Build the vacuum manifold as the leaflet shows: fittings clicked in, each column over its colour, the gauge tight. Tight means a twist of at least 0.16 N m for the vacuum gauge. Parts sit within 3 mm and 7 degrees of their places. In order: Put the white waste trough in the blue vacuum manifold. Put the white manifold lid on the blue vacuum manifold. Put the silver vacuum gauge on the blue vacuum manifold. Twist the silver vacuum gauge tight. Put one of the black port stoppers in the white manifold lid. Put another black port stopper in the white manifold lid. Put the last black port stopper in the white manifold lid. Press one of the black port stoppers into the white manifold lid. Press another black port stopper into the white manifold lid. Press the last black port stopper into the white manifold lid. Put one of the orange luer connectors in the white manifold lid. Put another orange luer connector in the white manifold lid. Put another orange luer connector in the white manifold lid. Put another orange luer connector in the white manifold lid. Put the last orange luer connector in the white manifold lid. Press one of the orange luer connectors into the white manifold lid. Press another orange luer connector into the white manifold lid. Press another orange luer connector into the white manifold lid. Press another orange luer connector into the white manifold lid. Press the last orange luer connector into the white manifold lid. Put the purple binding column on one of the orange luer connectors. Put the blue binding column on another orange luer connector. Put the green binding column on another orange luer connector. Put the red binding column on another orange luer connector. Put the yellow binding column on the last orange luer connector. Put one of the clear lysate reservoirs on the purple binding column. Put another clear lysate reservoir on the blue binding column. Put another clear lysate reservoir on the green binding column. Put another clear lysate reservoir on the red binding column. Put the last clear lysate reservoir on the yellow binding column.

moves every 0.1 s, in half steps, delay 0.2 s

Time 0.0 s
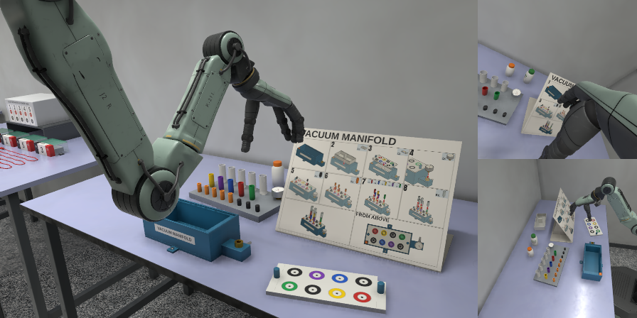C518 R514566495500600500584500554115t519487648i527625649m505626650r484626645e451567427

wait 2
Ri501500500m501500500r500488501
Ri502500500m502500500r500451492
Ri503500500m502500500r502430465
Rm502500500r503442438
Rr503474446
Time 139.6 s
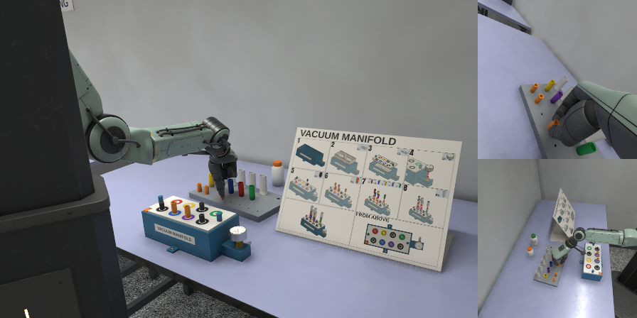C518 R478617555501600507514493599000t519541649i522569650m508552577r486550569e423548456

R498446426500514500500t502511497i501489496r500501499
R499454411499518501500
R499462402499520501500t503515495i503486495
R499468402499520501500t503517495i503485495
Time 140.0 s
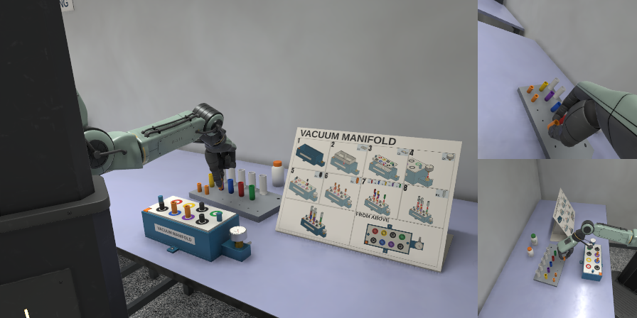C518 R478606540502600507525493597002t519541649i522569650m508554576r486552567e414553444

R498472400497520500500
R498474400497520500500i502484494
R497478401497520500500
R499484405497518500500
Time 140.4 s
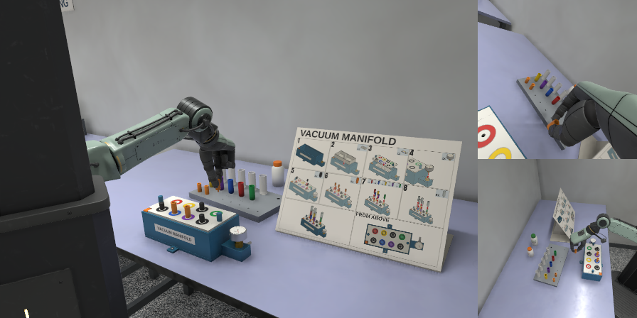C518 R477599519503600507539493592001t520542648i523569650m508554575r486552567e403556431

R500492415499516501500
R499500428499514501500
R500510445497510500500
R500520462
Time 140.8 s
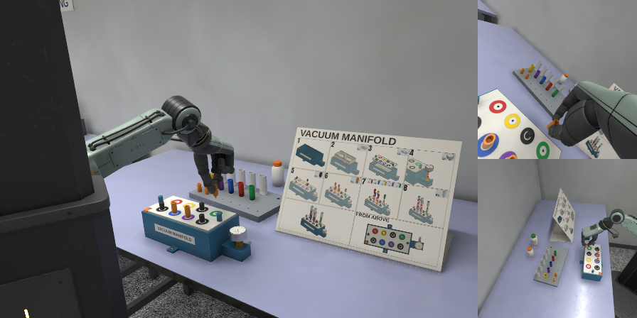C518 R477596500503600506550493586001t520542649i522569650m508554575r486552567e392556423

R499522480
R500516494
R501508499
hold
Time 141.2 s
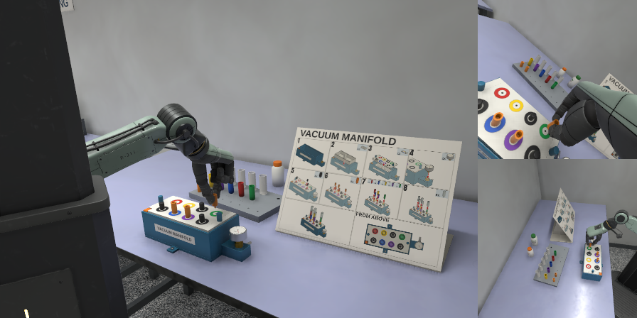C518 R477600495504600505552494585001t520542649i522569650m508554575r486552567e389556422

R500500500
hold
R500502500
R501506501
R501510501
R500510500
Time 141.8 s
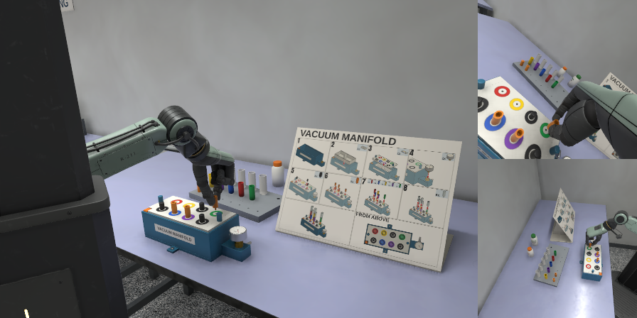C518 R477601495504600505552494585001t520542649i522569650m508554575r486552567e389556422

R500510500
R500508500
R500508500
R500510500
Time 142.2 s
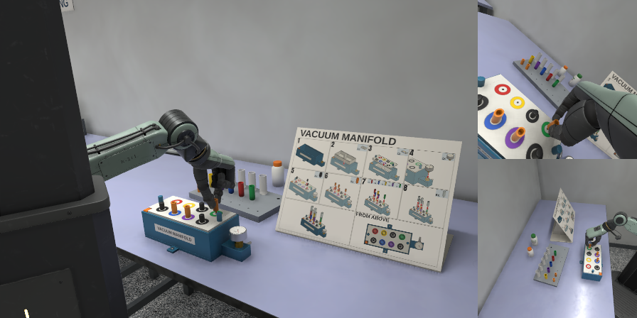C518 R477603495504600505552494585001t520542649i522569650m508554575r486552567e389556422

R500510500
R500506500
hold
R500502500
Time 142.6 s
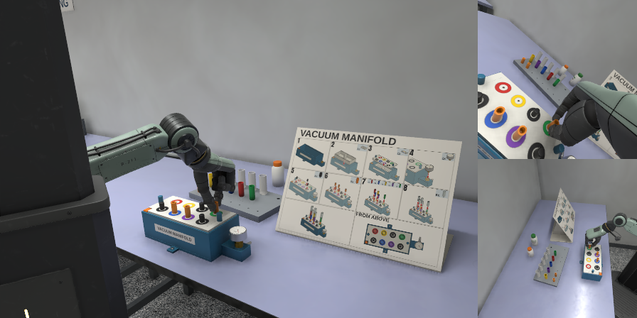C518 R477605495504600505552494585001t520542649i522569650m508554575r486552567e389556422

hold
Rt504516495
hold
Rt503512496i501488496
Rt500504499i500496499
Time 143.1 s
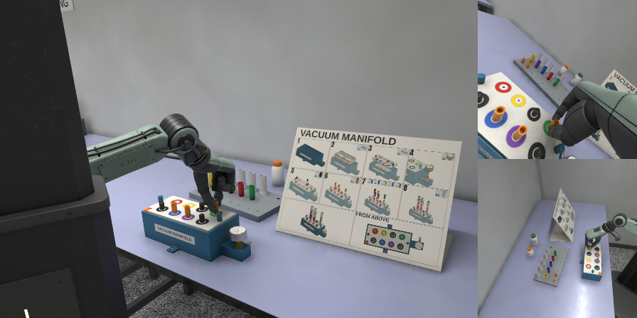C518 R477605495504600505552494585001t520542649i522569650m508554575r486552567e389556422

R500502500t499500500i500501500
Rt499500500
R500500500t500499500
Ri500501500
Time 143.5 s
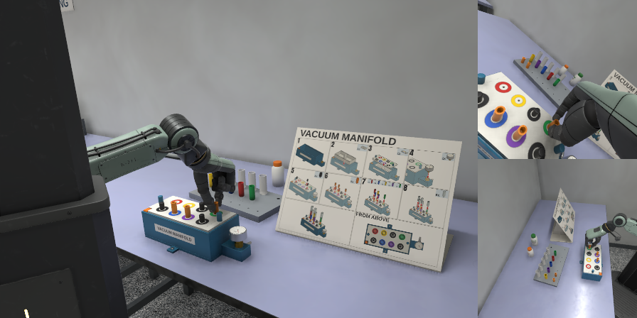C518 R477605495504600505552494585003t520540649i522571650m508554575r486552567e389556422

R500498500t500497500i500503500
Rt500493500i499508500m500498503r500499503
R500494500t500493500m500499505r500499506
R500478500t500496500i499505500m500499509r500499506
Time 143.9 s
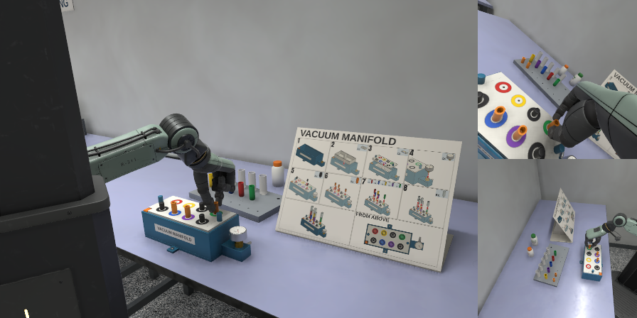C518 R477605495504600505552494585008t520537649i522574650m508554576r486551568e389556422

R500458503m500500508r500499507
R496442524r500499506
R490438551m500500503r500498505
R485456580500498500500m500500503
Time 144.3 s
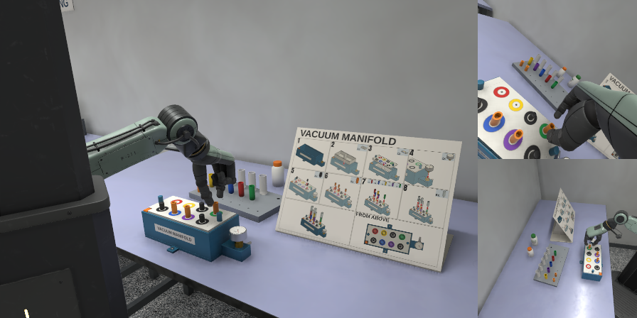C518 R477597497504600505552494585014t520533649i521580650m508553586r486550577e390556422

R483480600500496500500
R482496607500494500500m500500502
R481504608501494501500
R481510608501494501500m500500501
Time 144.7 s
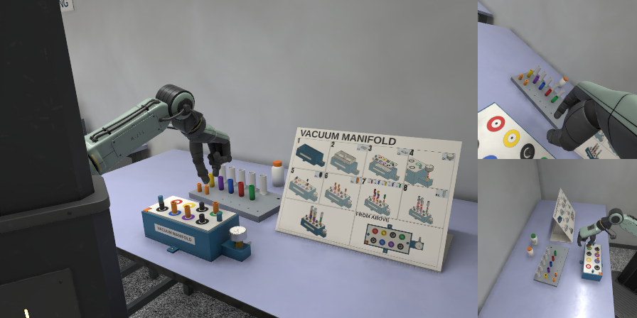C518 R473591517504600504550494587014t520533649i521580650m508552589r486548579e400556429

R482516607503496500500
R480520605503496500500
R480524605503494500500
R483528602
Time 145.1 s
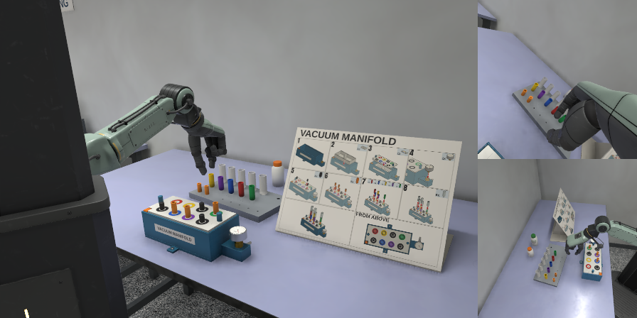C518 R469594541503600505547494588014t520533649i521580650m508552589r486548580e408554441

R483534597503496500500
R485540582503496500500
R489544564503496500500
R493546543
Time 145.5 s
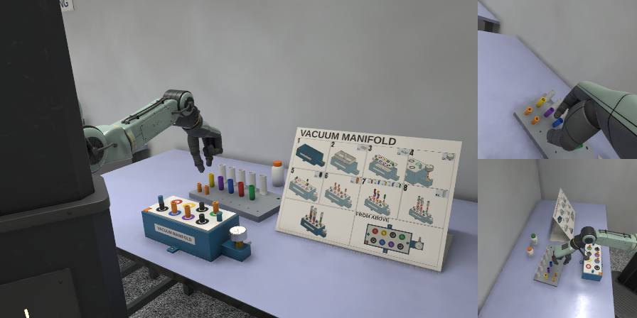C518 R466600560503600505544494590014t520533649i521580650m508552589r486548580e412552452

R496544524
R499534510
R500522500
R500510497
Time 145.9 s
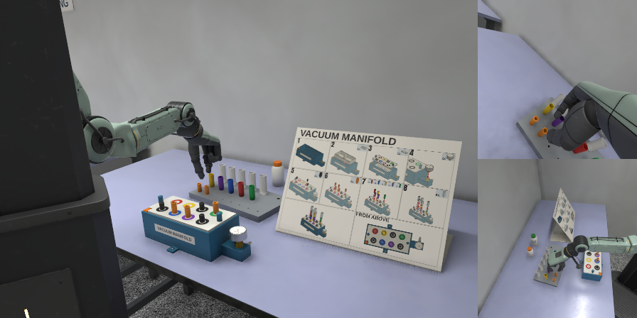C518 R464609569503600506543494590014t520533649i521580650m508552589r486548580e414549460

hold
R500502500
hold
R500502500
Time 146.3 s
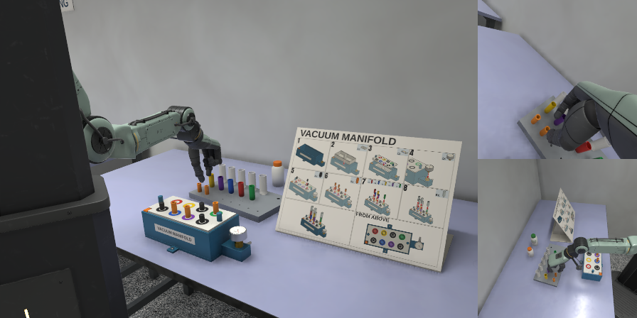C518 R464611569503600506543493590014t520533649i521580650m508552589r486548580e414549460

R501514499
R501530499
R501536499
R500536500
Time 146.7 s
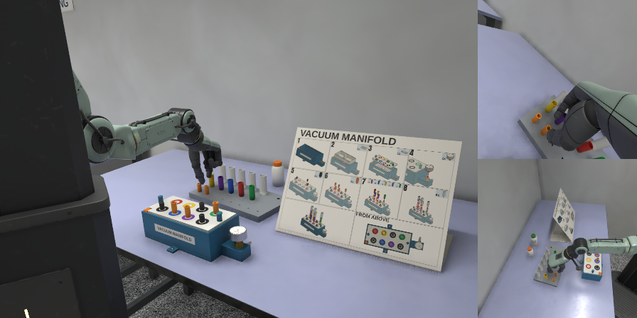C518 R464615569503600506543493590014t520533649i521580650m508552589r486548580e415549460

R500528500
R499520499
hold
R500502500
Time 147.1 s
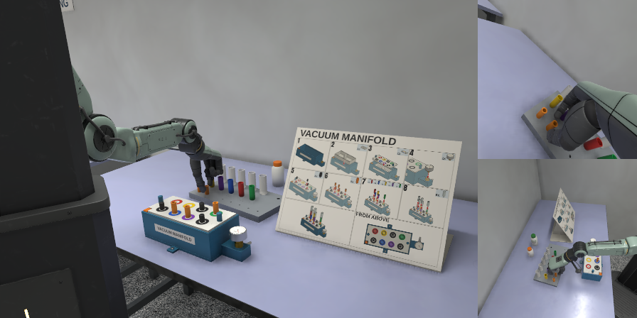C518 R464622568503600506543493590014t520533649i521580650m508552589r486548580e415548461

hold
hold
Rt500502500i500497500
Rt500506500i500494500
Ri500494500
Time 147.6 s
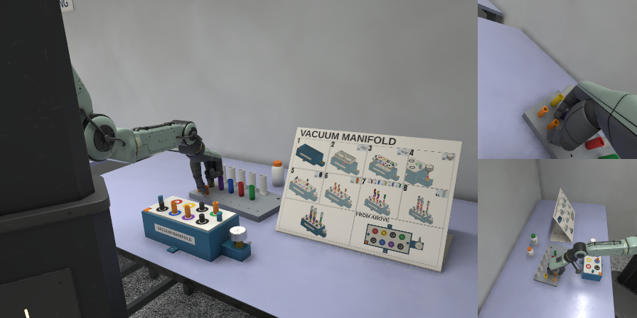C518 R464622569503600506543493590013t520533649i521579650m508552589r486548580e415548461

Rt499505500i500494500
Rt500505500i501495500
Rt500502500i500498500
Rt501505498i501494498m500500499
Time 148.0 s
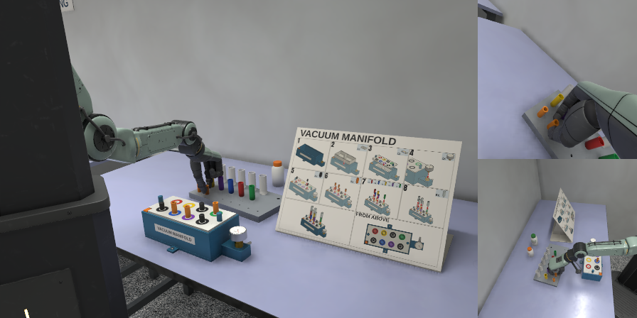C518 R464622569503600506543493590004t519539649i521572651m508552589r486548580e415548461

Rt501511497i502488496m500500496r500500497
Rt501517495i503483494
Rt501516495m500500496r500500496
Ri502484494m500500496r500500496
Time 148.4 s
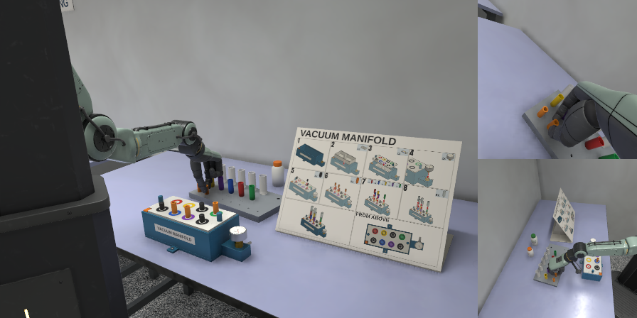C518 R464622568503600506543493590001t520541649i522570650m508553586r486548577e415548461

Rt502516495m500500496
Rm500500496r500501497
Rm500500496r500501497
hold
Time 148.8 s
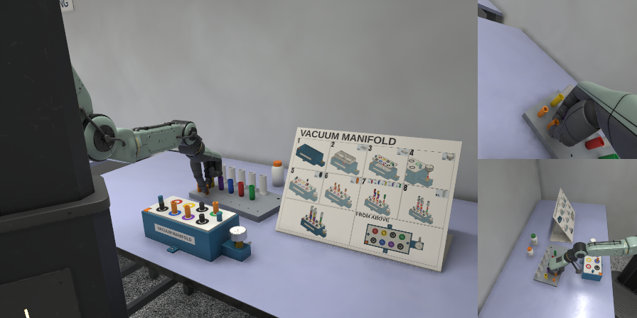C518 R464622568503600506543493590000t520542648i521569650m508553581r486549573e415548461

R500496500m500500497r500501497
R500480500
R498462496500498500500m500501497r500501498
R492448476500494500500
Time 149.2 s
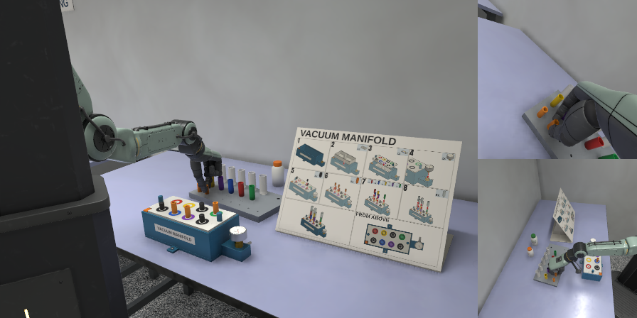C518 R464620568503600506543493590000t520542649i521569650m508553578r486550569e415548461

R483442451500490500500r500502498
R477448426500486500500
R472456410499482501500
R467466403499480501500
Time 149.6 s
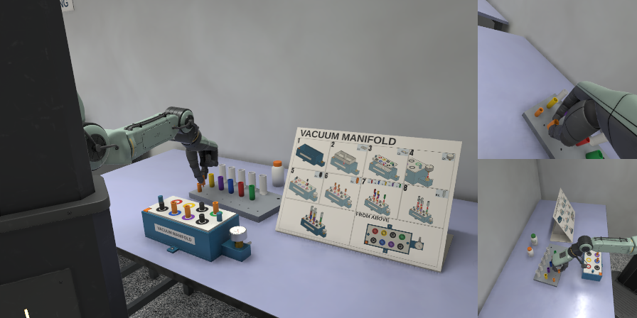C518 R461608559503600507536492593001t520542649i521569650m508554576r486552567e410552450

R469472402499478501500
R469478402499480501500
R469480408499480501500
R472484416499482501500
